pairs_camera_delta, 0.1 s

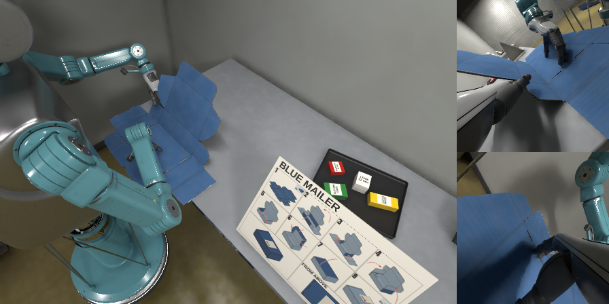R -313 -47 1086, 29 32 90, -67 -61 43, 96, tips 13 -14 122, 20 106 124, 4 106 125. L -313 -223 1211, 6 69 73, -65 -52 55, 30, tips 56 -104 74, 25 -144 96, 4 -153 102. Base. Camera 1622, 1 -62 -79

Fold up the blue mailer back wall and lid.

R: position x=+1 y=+6 z=+5 rotation rx=-0.6 ry=-0.1 rz=+0.1 grip=-6 thumb thumb_x=+7 thumb_y=+5 thumb_z=+2 index index_x=+3 index_y=-6 index_z=+2 middle middle_x=+0 middle_y=-1 middle_z=+0 | L: position x=-7 y=-3 z=-13 rotation rx=+3.6 ry=+2.3 rz=+7.2 thumb thumb_x=+0 thumb_y=+0 thumb_z=+0 index index_x=+4 index_y=-1 index_z=-1 middle middle_x=+0 middle_y=+0 middle_z=+0 | base forward=+0 left=+0 turn_left=+0.0
